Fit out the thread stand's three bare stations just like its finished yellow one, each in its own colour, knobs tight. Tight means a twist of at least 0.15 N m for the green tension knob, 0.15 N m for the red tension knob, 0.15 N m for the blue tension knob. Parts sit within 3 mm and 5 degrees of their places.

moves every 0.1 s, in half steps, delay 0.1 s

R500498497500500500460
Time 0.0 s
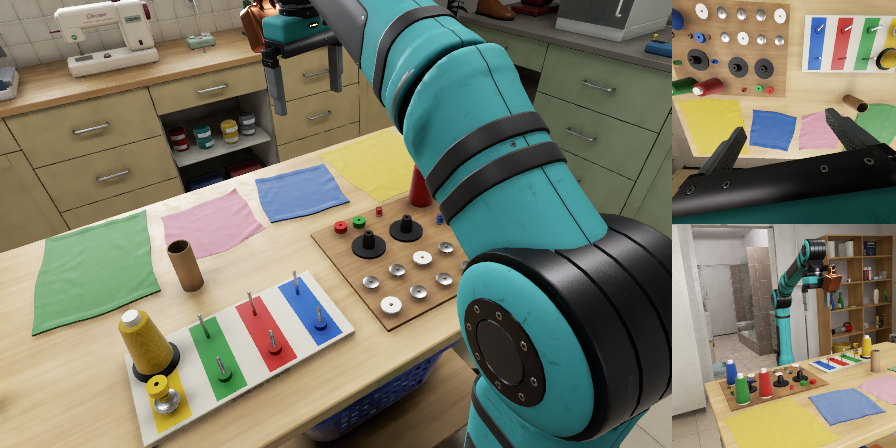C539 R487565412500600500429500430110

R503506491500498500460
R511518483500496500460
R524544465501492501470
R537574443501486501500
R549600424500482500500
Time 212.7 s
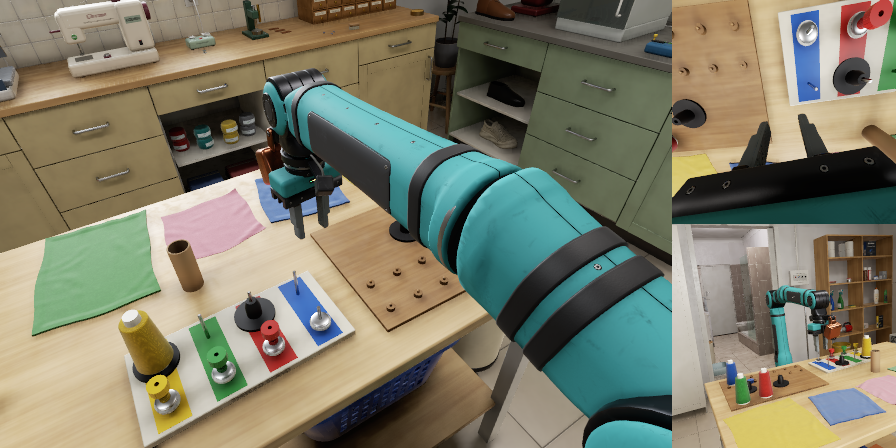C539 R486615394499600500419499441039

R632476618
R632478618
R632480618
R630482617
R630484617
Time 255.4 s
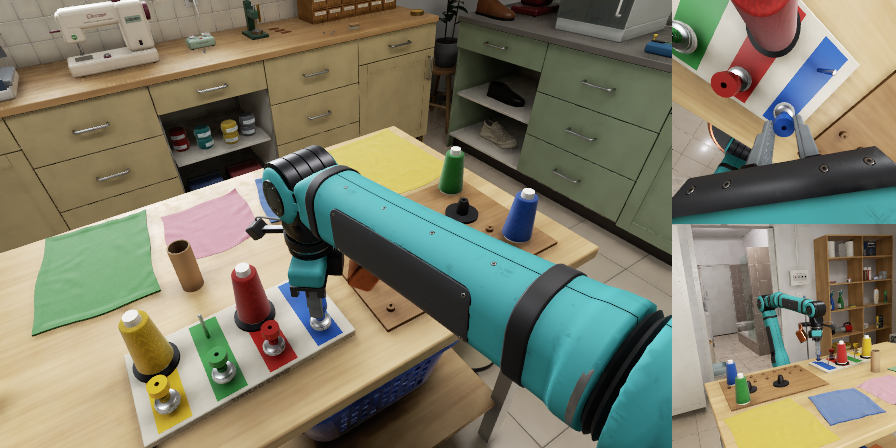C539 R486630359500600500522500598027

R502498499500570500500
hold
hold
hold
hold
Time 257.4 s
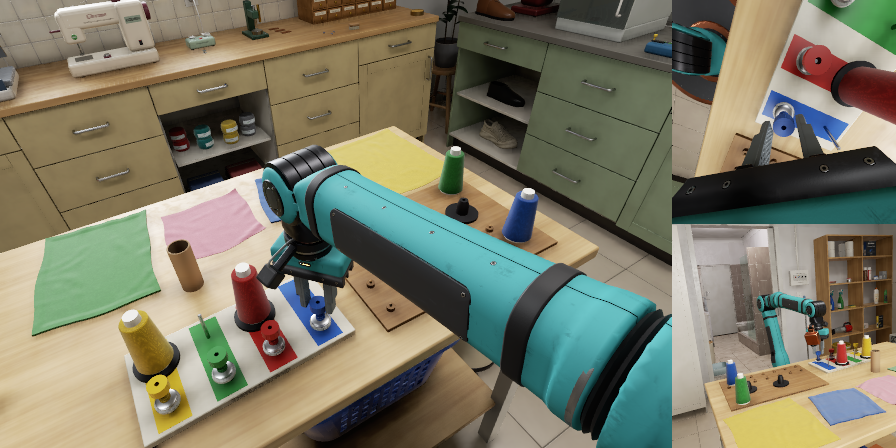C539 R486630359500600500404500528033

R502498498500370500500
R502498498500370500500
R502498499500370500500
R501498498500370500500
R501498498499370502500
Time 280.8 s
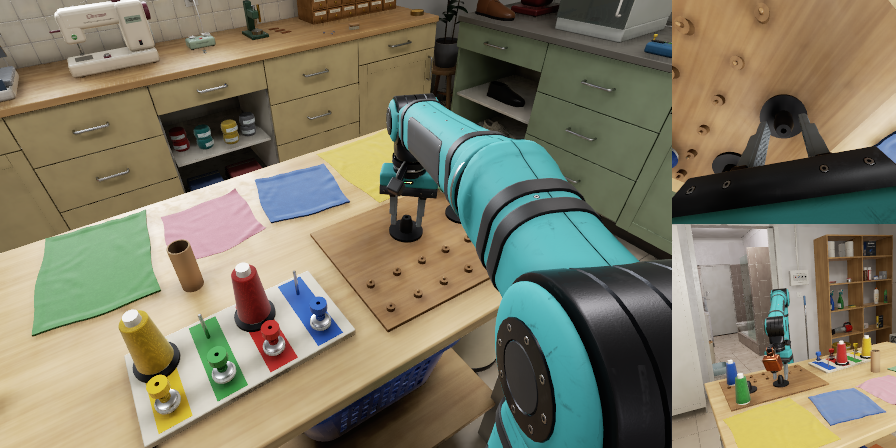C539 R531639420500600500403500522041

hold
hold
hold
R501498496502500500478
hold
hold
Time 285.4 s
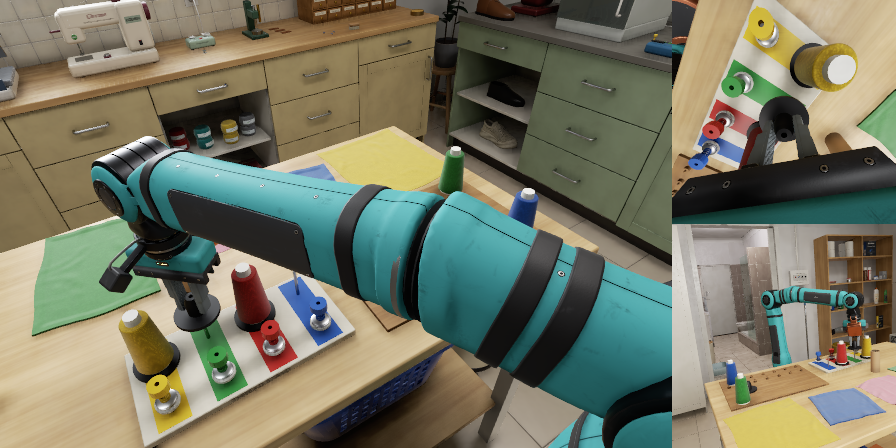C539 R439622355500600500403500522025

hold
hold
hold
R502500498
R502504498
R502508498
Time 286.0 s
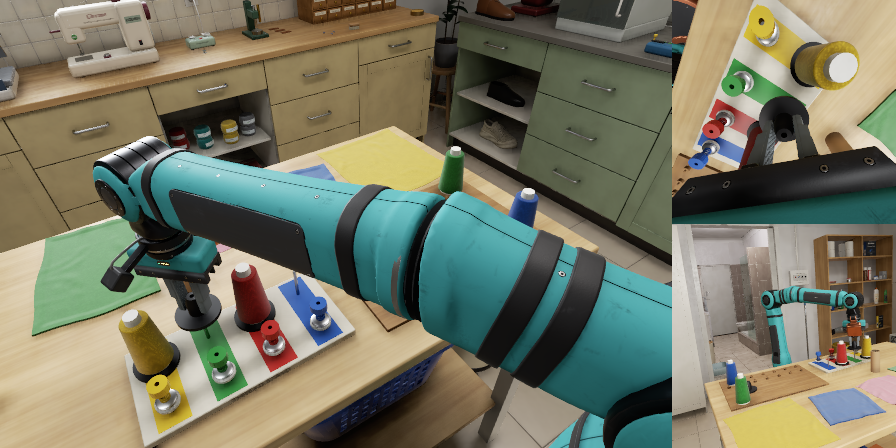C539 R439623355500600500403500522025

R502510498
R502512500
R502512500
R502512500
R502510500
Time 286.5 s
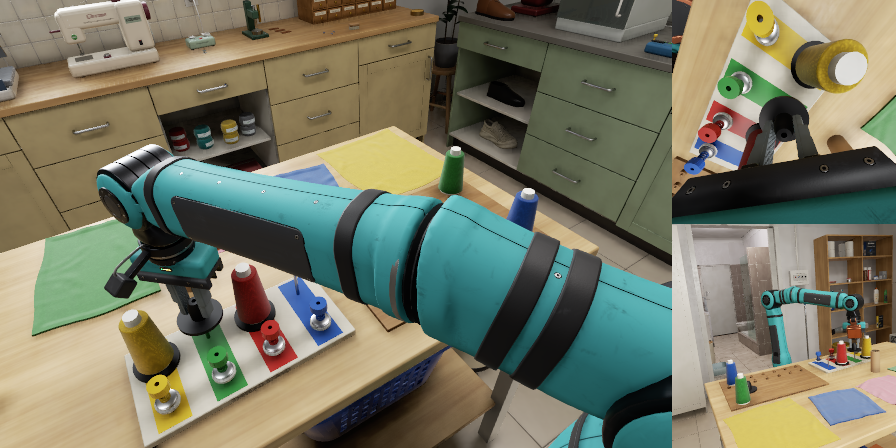C539 R439625355500600500403500522025

R502510498
R502510498
R502512498
R502512500
R502512500
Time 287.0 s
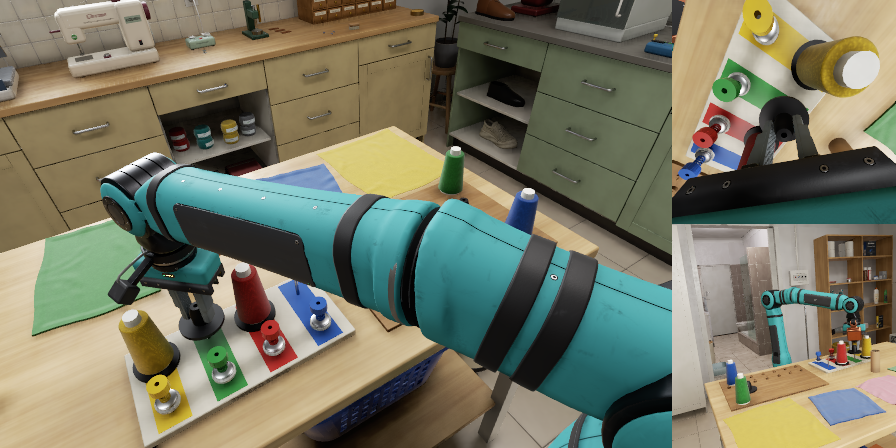C539 R439628355500600500402500522025

R502510500
R502510500
R502510500
R502512500
R502512498
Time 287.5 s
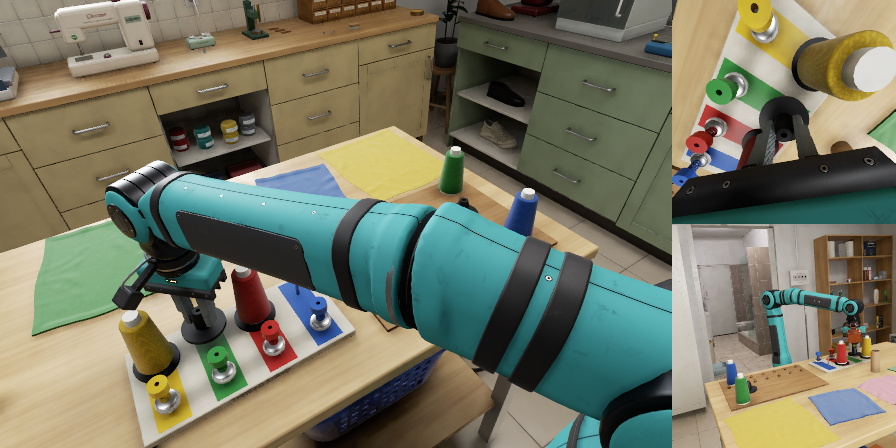C539 R439631355500600500403500522025

R502512498
R502512498
R502512500
R502512500
R502510500
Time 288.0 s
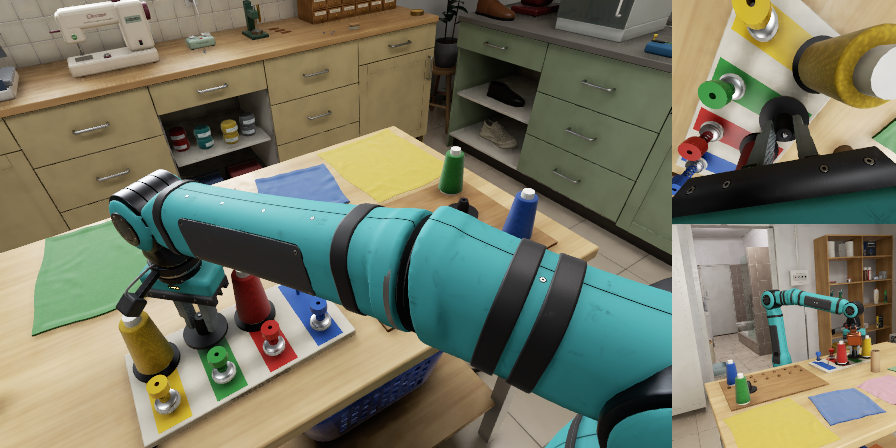C539 R439634355500600500402500522025

R502510500
R502510500
R502512500
R502512498
R502512498
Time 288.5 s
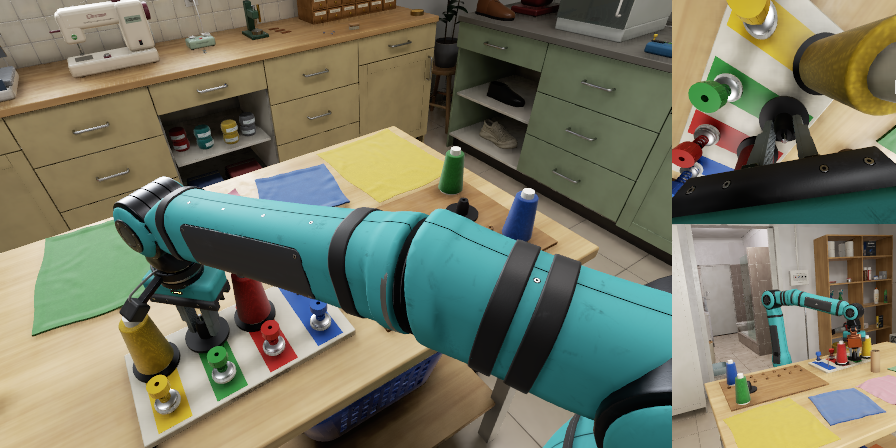C539 R439637355500600500403500522025

R502508498
R502504500
hold
hold
R502500500500500500516
hold
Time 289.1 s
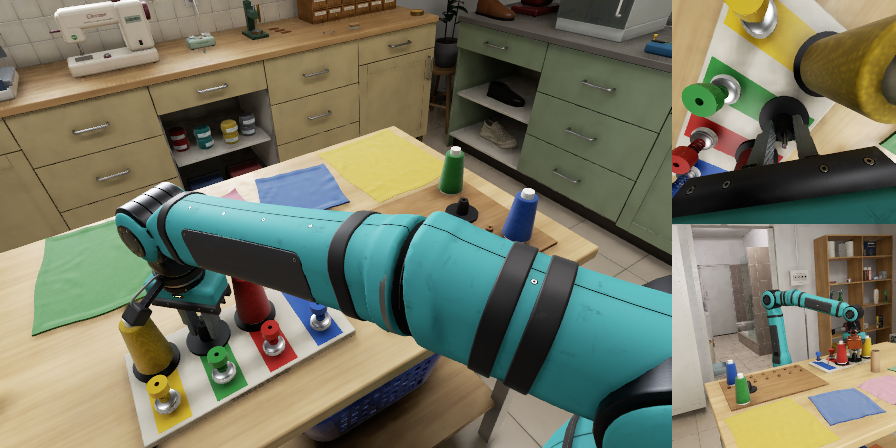C539 R439639355500600500402500522025

hold
hold
R500490500
R500476500
R502446500
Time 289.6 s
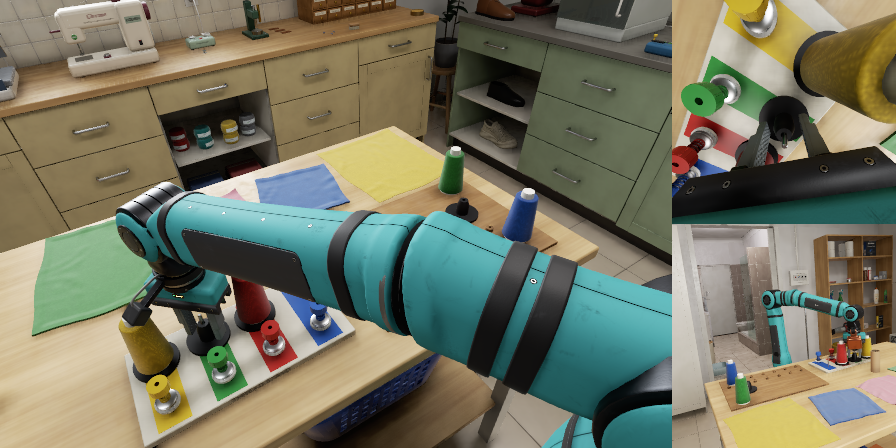C539 R439638355500600500402500522041

R502412498
R509384502
R521368512500502500500
R549374528500506500500
R583394547500512500500
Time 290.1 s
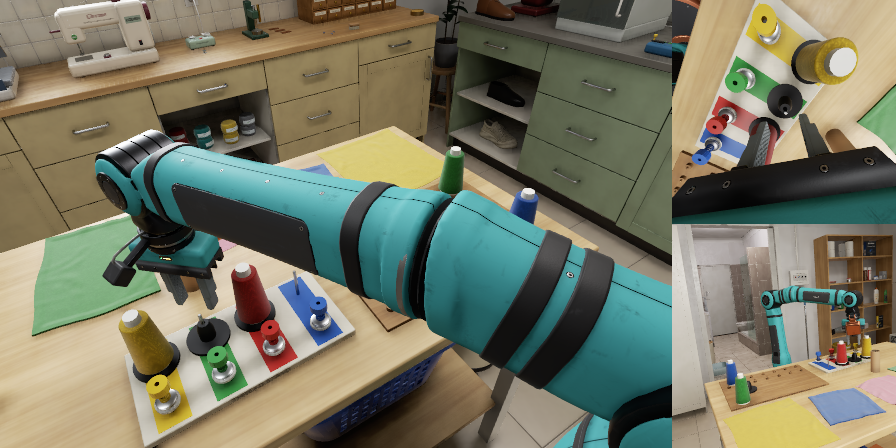C539 R441618357500600500403500523041

R610420566500516500500
R630446578500518500500
R638468583499518498500
R644486585501520497500
R645498588501520497500
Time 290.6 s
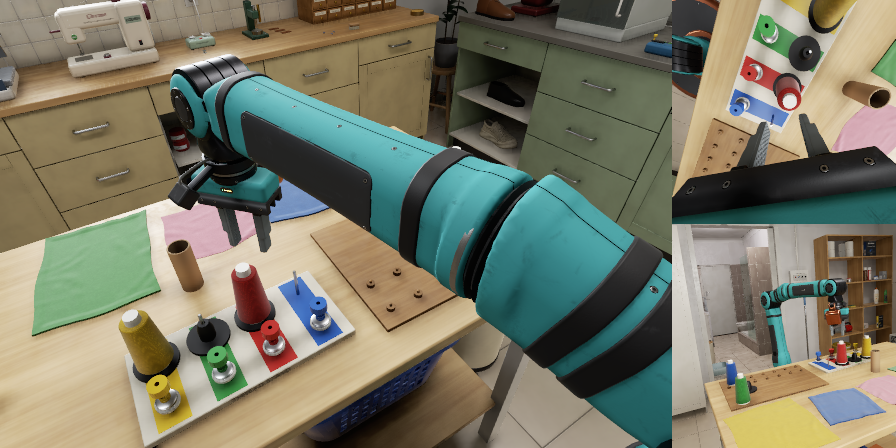C539 R465604371499600499406499534041

R646506586501520497500
R644512588501520497500
R644518587501520497500
R645522588501518497500
R645526587502518499500
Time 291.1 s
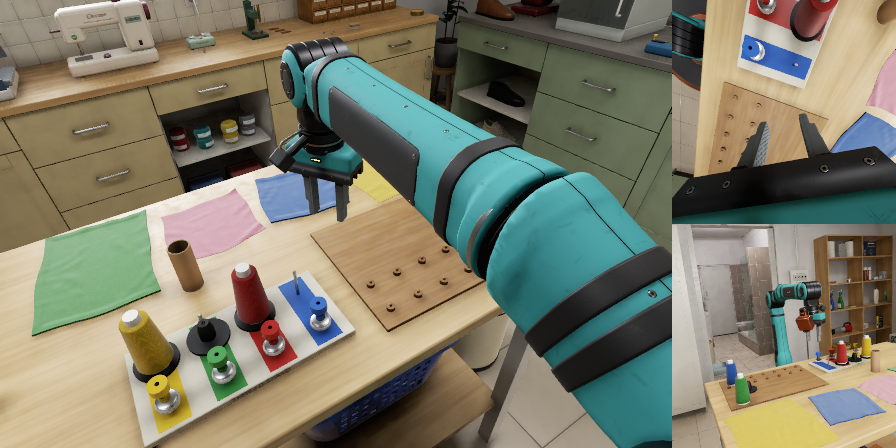C539 R495606390499600499412500547041

R643530585502518499500
R643532585501520497500
R643536585502520496500
R643538585502520496500
R641542584500518497500
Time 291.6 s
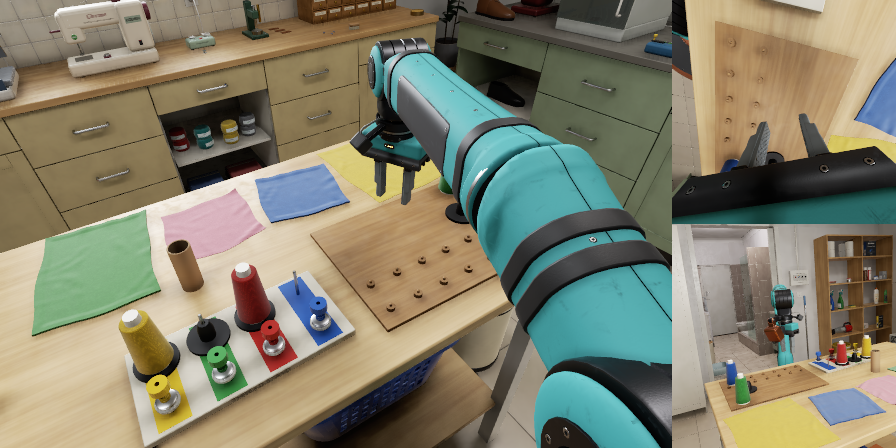C539 R524612408499600499419499559041

R641544584500518497500
R636546581500518497500
R630548576502518499500
R614544568501516499500
R592540554501512499500
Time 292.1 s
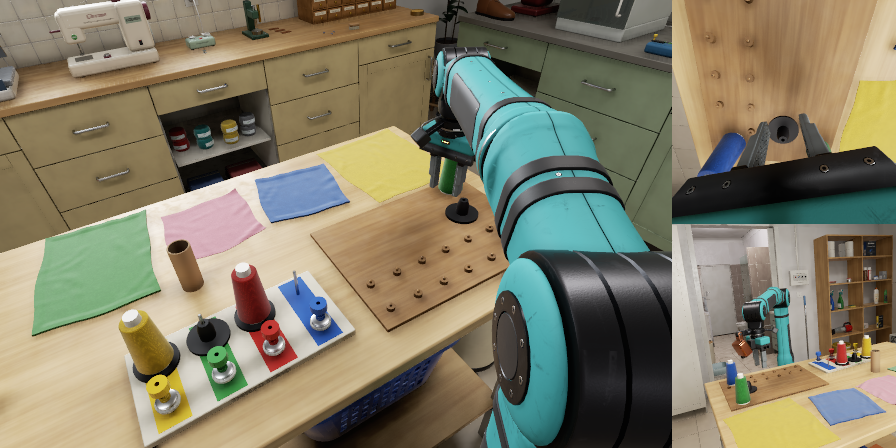C539 R553622426499600499428500569041

R566534539503510497500
R543526522
R523520511
R510518504
R504516501
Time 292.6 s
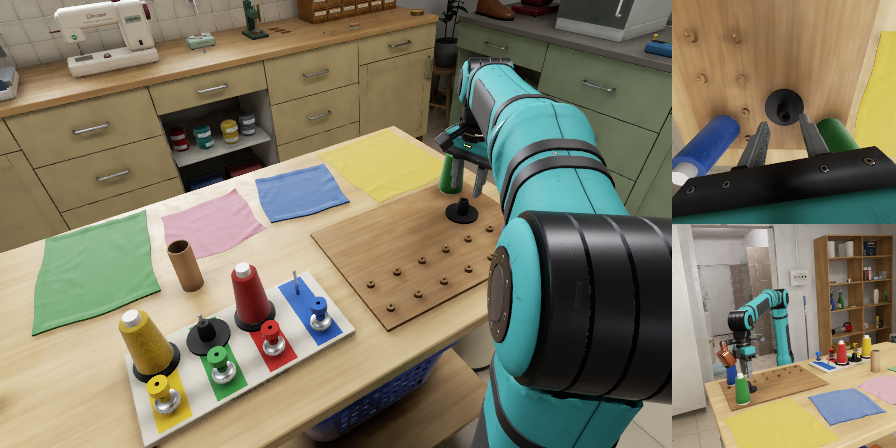C539 R564628433500600500432500573041

R501512499
R500506497
hold
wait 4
R498498496
hold
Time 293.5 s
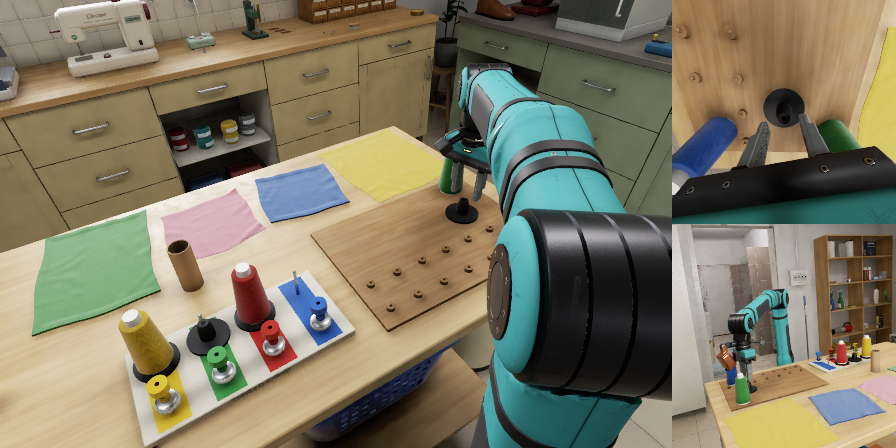C539 R564631433500600501432500573041

hold
hold
R500506497
R497518497
R497534497
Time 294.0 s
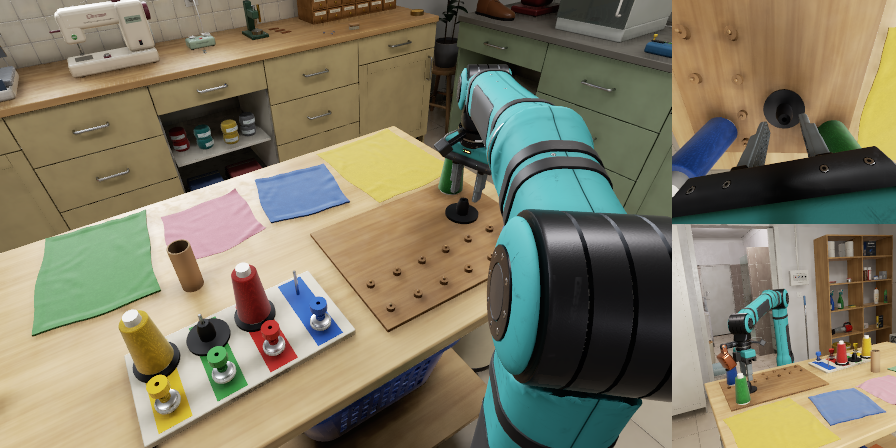C539 R564631433500600501432500573041

R497544497
R498540496
R498530496
R500514497500500500500
R500506497
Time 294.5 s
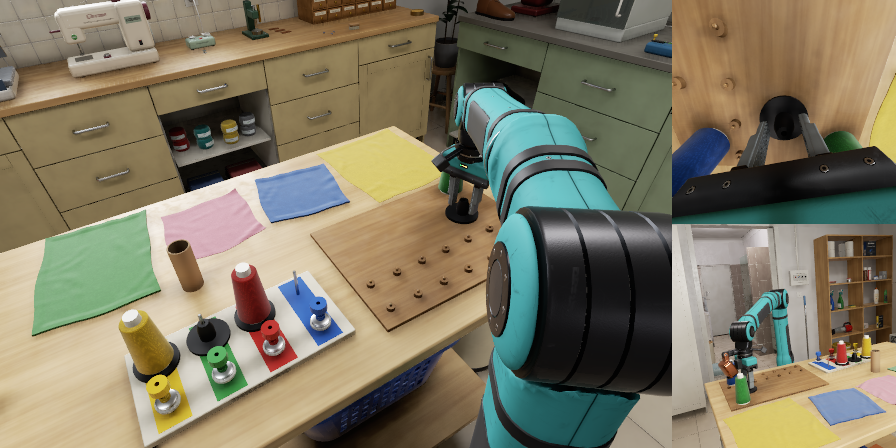C539 R564639433500600500432500573041

hold
hold
hold
R500496497500500500478
hold
hold
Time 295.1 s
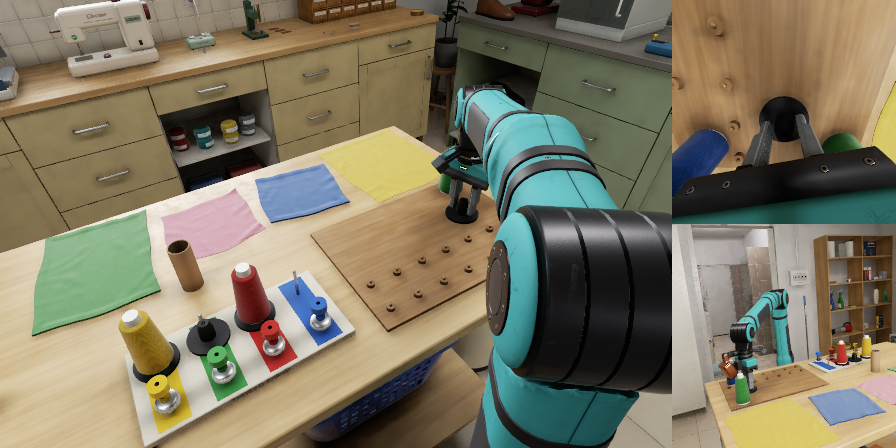C539 R564640433500600500432500573027

R500498497
R500490497
R500476497
R494456495500500500490
R483440486
R457432470
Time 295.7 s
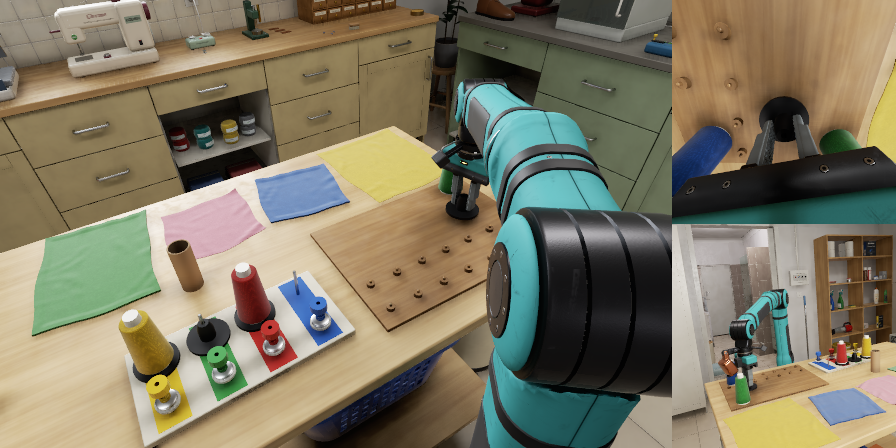C539 R563636432500600500432500573026

R422432449
R391438429
R373446417
R364456411
R361464411
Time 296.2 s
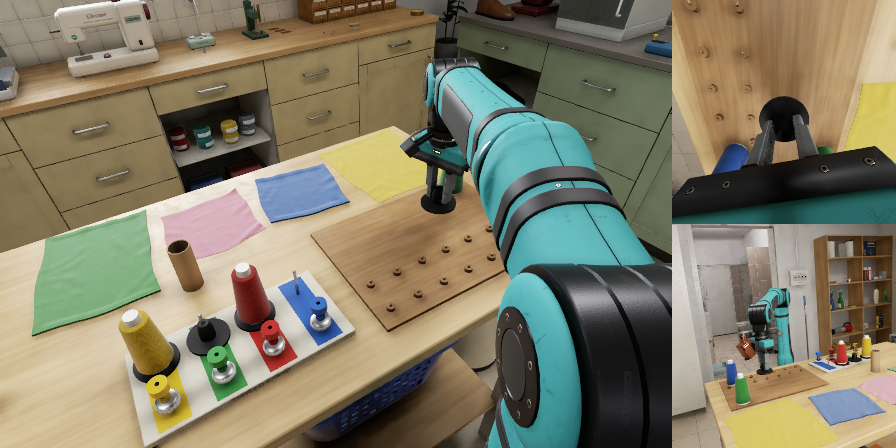C539 R544623420501600500432500573026

R358470409
R358474409
R357478407
R357482407
R358486409
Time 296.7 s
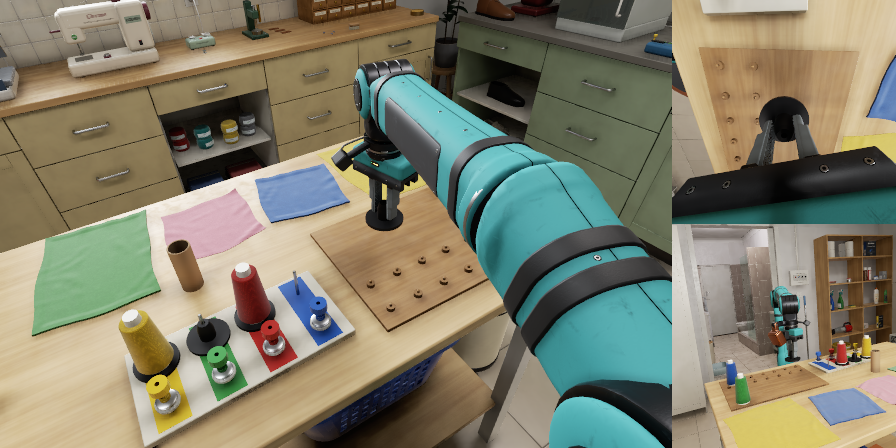C539 R514618402501600500432500573026

R360488410
R371494415
R386500426
R407504438
R425508452
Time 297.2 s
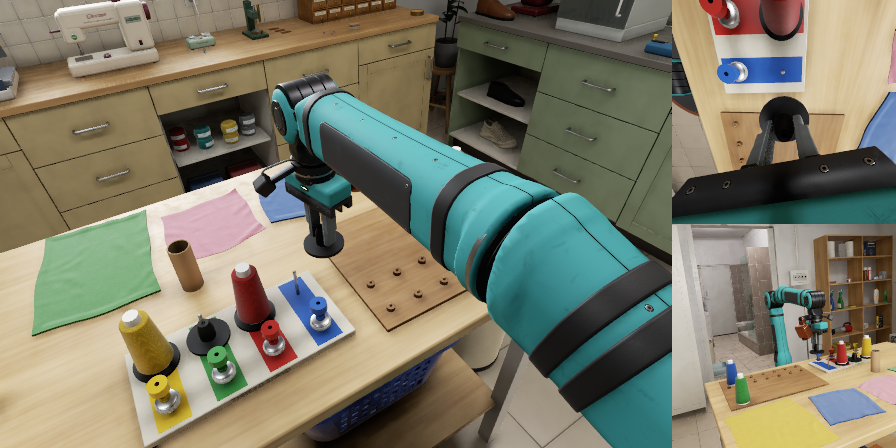C539 R486616384501600501432500573026

R444508464
R459510473
R473512483
R484514488
R493514493
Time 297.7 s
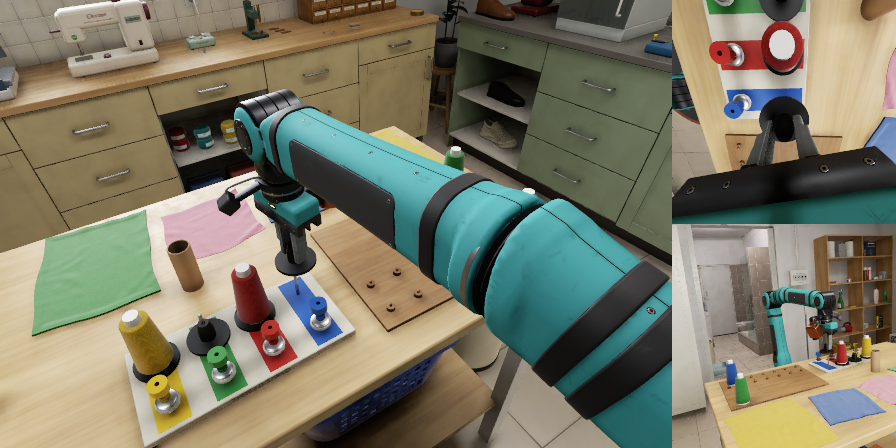C539 R476619378500600500432500573026

R496516496
R500514497
R500510497
R501506499
hold
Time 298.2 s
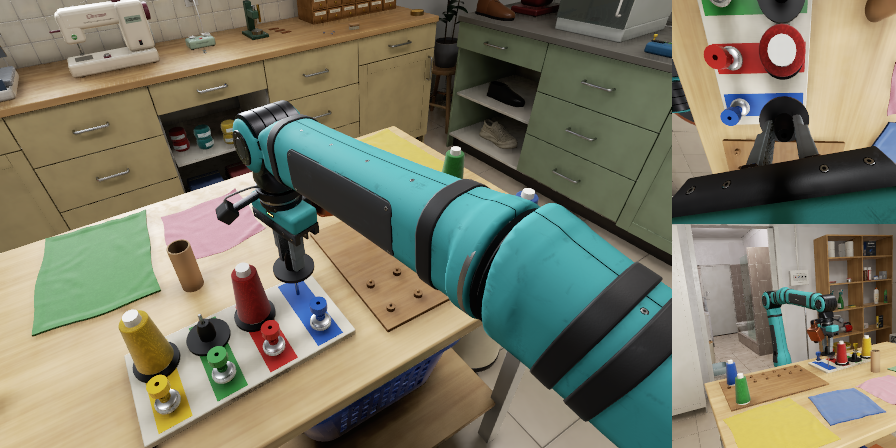C539 R475622377500600500432500573026

hold
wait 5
R503498500
hold
hold
hold
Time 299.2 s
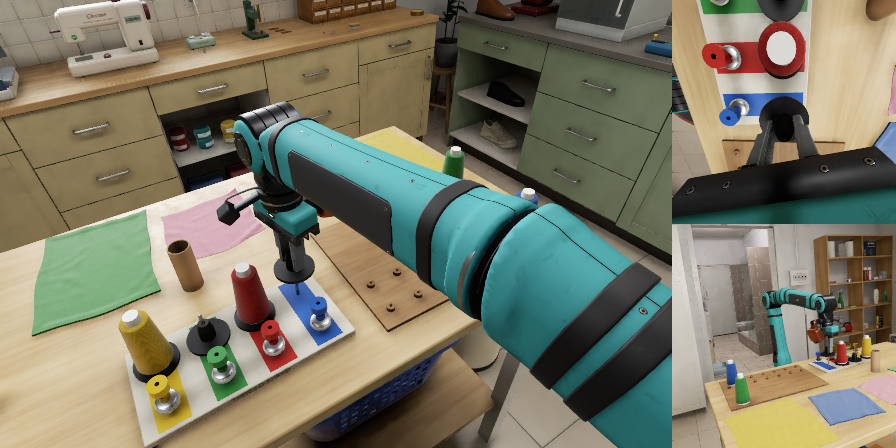C539 R475622377500600500432500573026

hold
R500502497
R498506496
R500510497
R500512497
R501512499
R501512499
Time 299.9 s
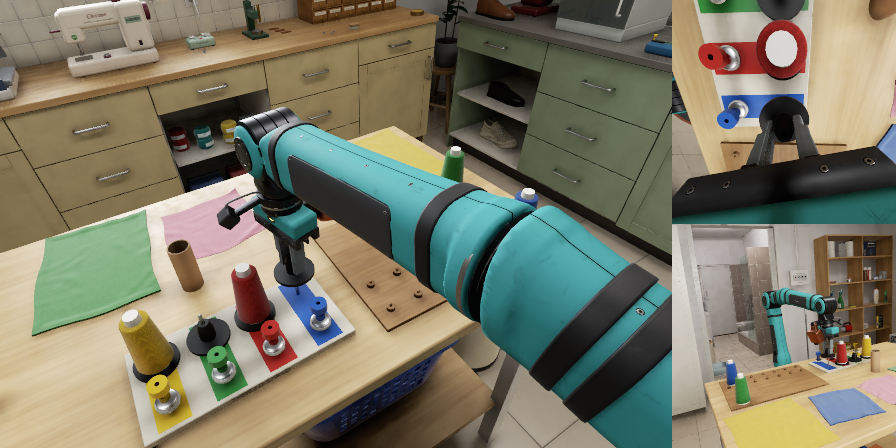C539 R475624377500600500432500573026

R501510499
R501510499
R501510499
R501512499
R501512499
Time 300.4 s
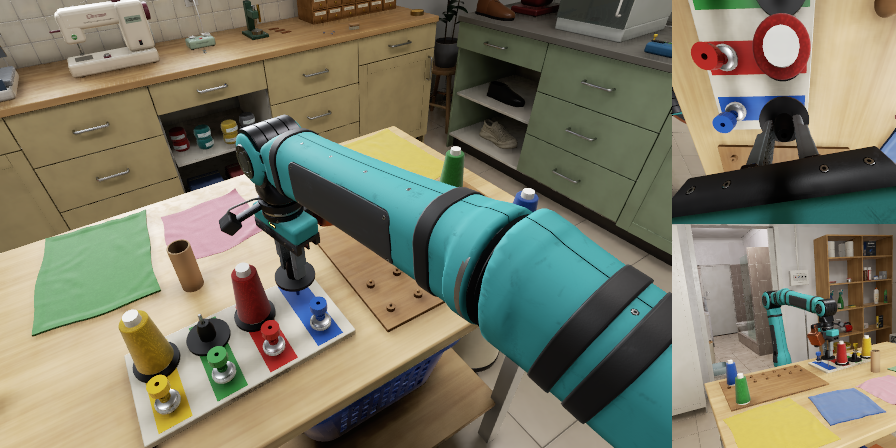C539 R475627377500600500432500573026

R501512499
R501512499
R501512499
R501512499
R501510499
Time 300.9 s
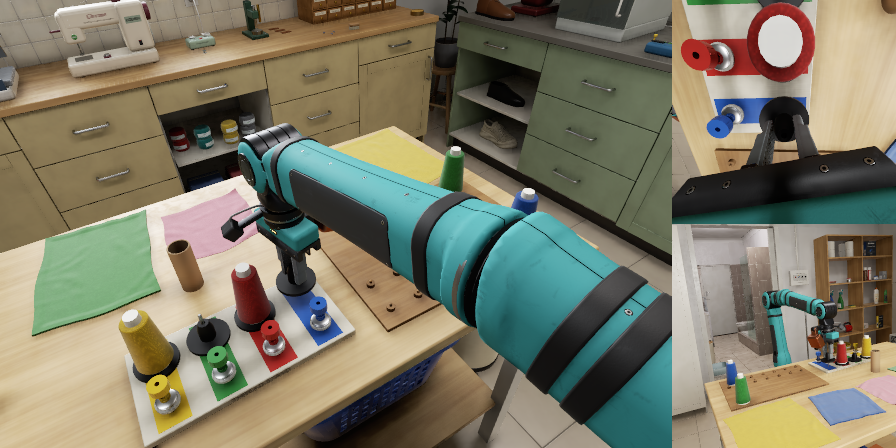C539 R475630377500600500432500573026

R500510497
R500510497
R501512499
R501512499
R501512499
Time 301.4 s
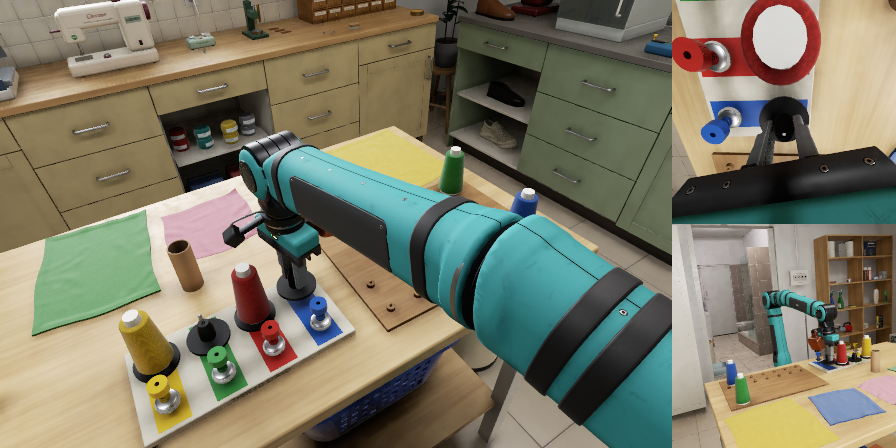C539 R475633377500600500432500573026

R501512499
R501510499
R501510499
R501510499
R501512499
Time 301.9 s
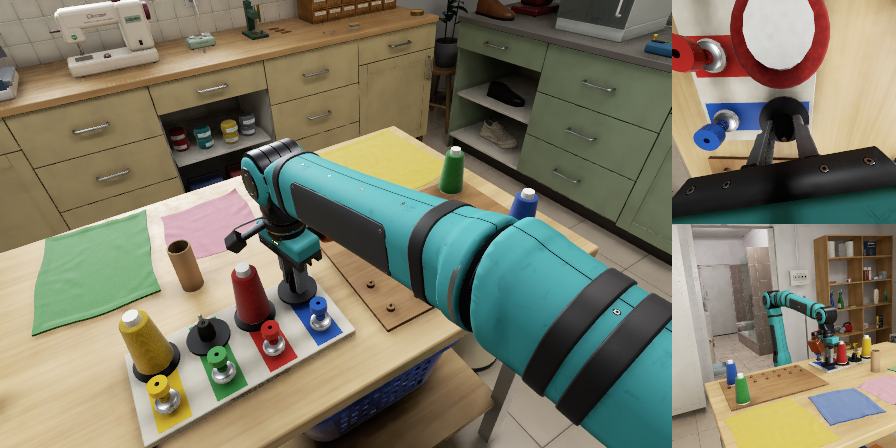C539 R475636377500600500432500573026

R501512499
R501512499
hold
hold
hold
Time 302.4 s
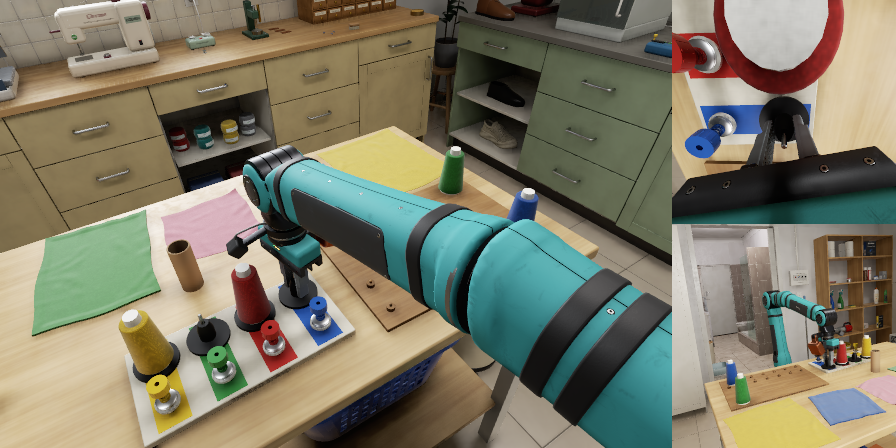C539 R475639377500600500432500573026

R501500499500500500513
hold
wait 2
R501494499
R501482499
R503466500
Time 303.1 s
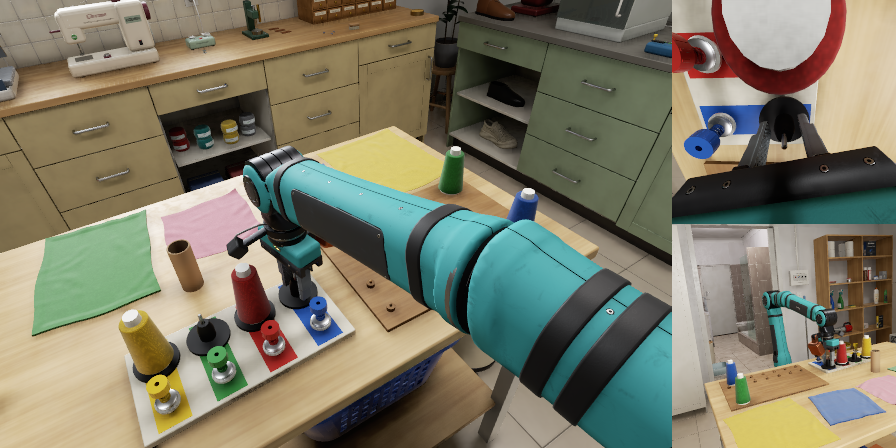C539 R475639377500600500432500573039

R510450507
R523438519
R551434545
R580436572
R602444593
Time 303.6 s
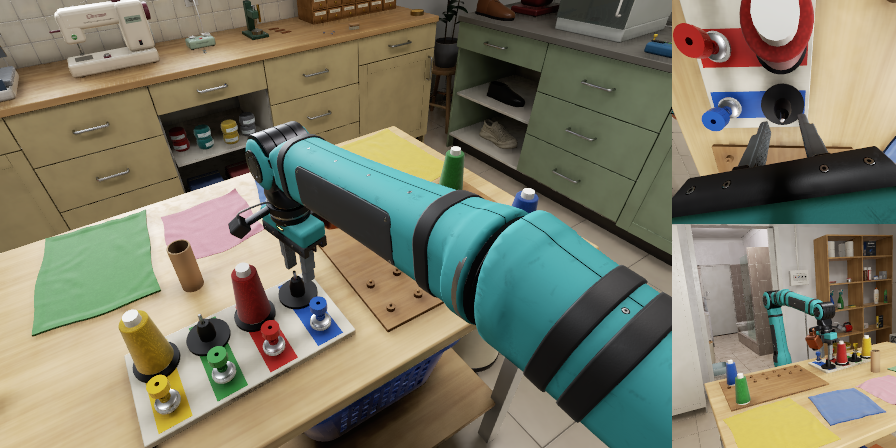C539 R479629380500600500432500573039

R615450602
R623456606
R623462609
R624464610
R624468610
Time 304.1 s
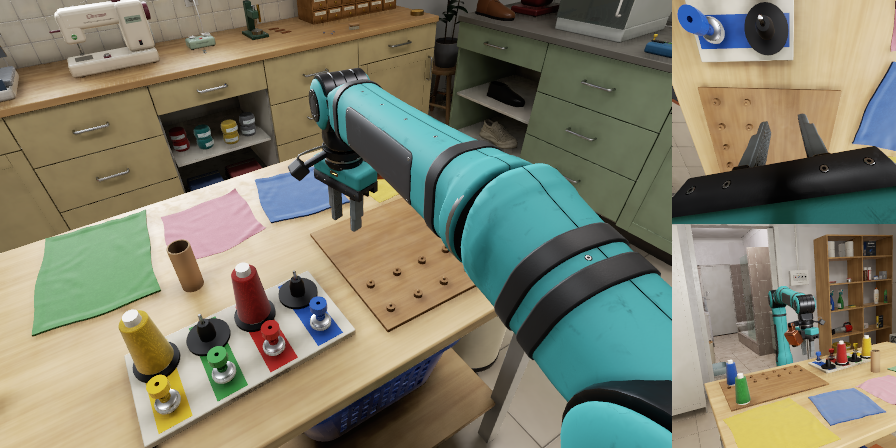C539 R502618402499600500432500573039

R626470612
R626474612
R626476612
R627478610
R627480610
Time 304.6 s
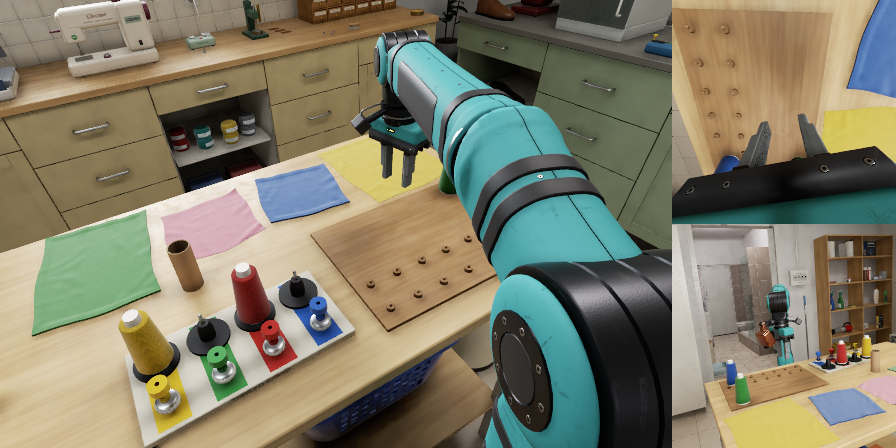C539 R528612426499600499432500573039

R624482610
R620486606
R611490598
R592496580
R572500561
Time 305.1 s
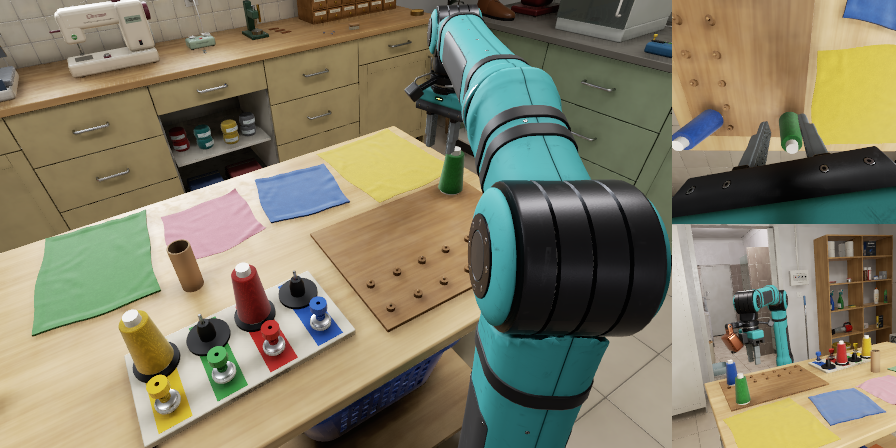C539 R553609449499600500432500573039

R545504539
R528508523
R513512509
R506514503
R501512499
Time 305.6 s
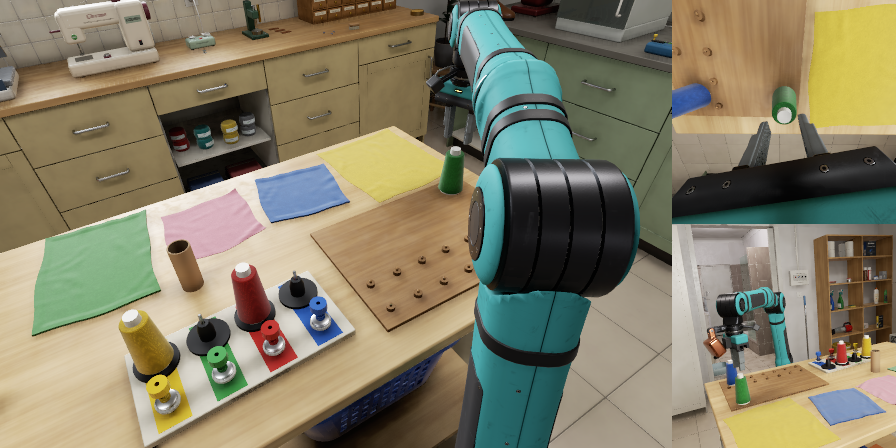C539 R564611458500600500432500573039

R500508497
hold
hold
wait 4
R498496496
hold
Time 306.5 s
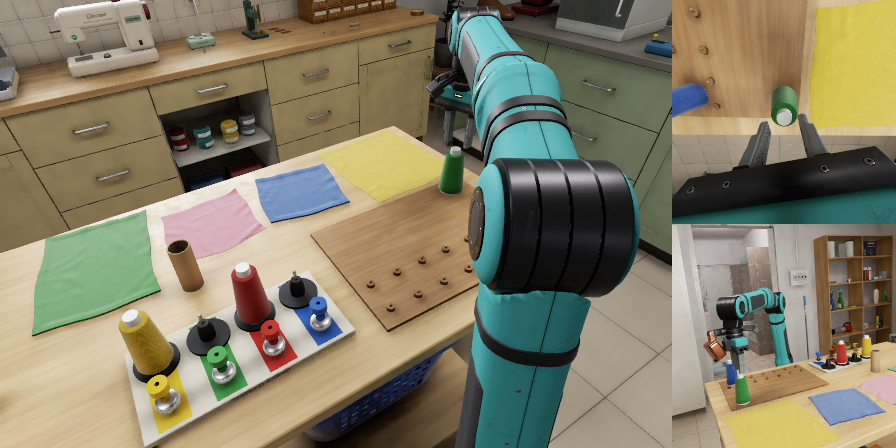C539 R564613458500600500432500573039

hold
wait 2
R500502497
R500510497
R498520496
R498528496
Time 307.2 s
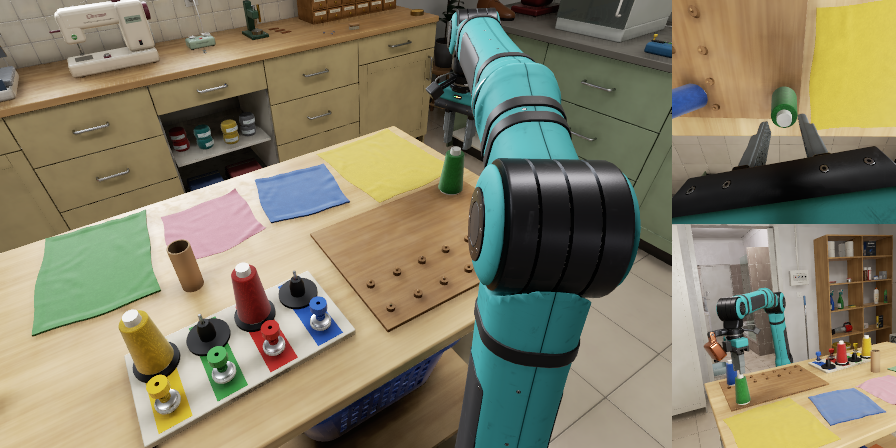C539 R564614458500600500432500573039

R498524496
R500518497
hold
hold
hold
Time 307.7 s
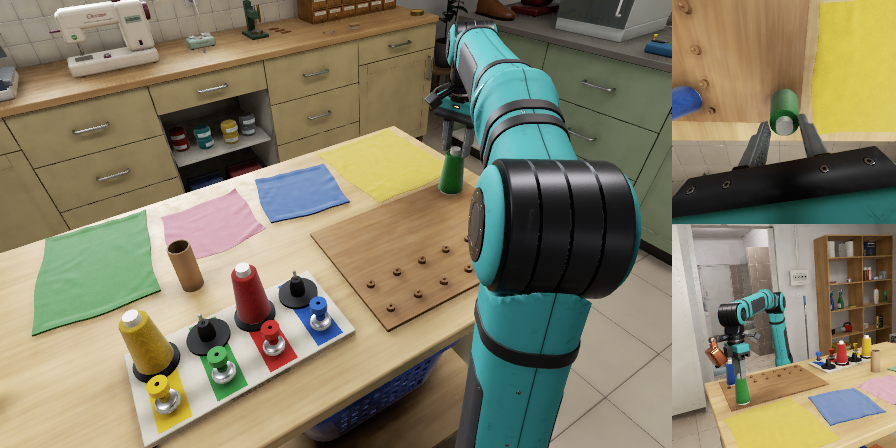C539 R563618458500600500432500573039

hold
R500498497500500500474
hold
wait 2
R498490496
R497476494
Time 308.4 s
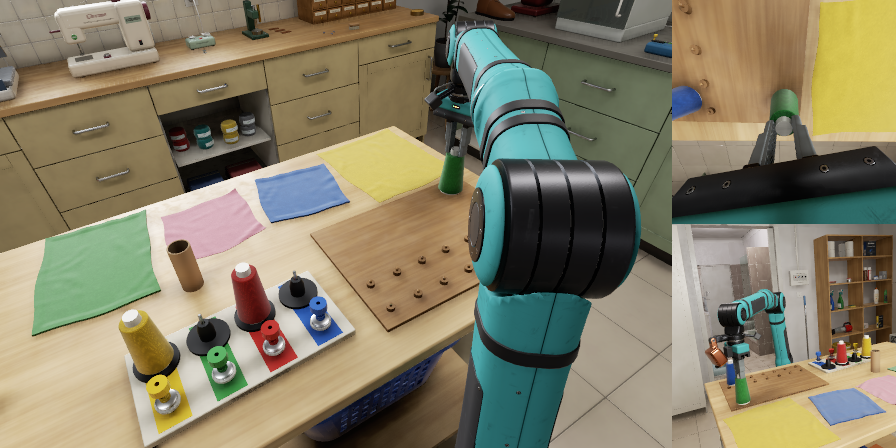C539 R563618458500600500432500573023

R481458482
R456444462
R427434437
R402432417
R388436403
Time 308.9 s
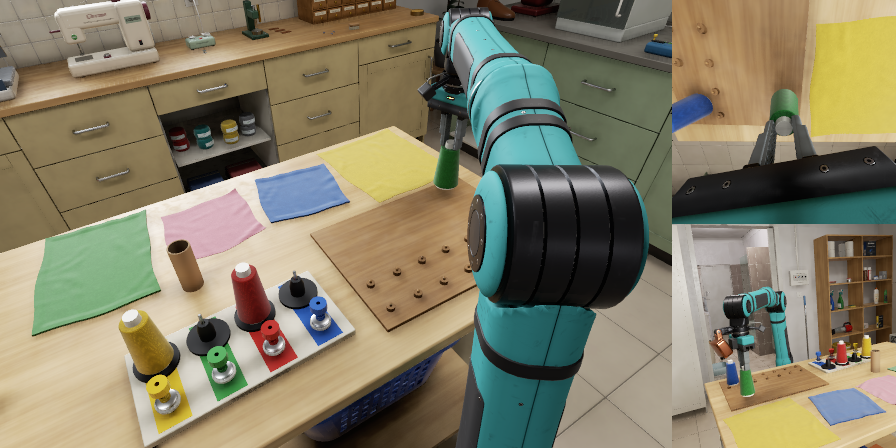C539 R557611453500600500432500573023

R379442398
R375446394
R375450394
R375452391
R373456393
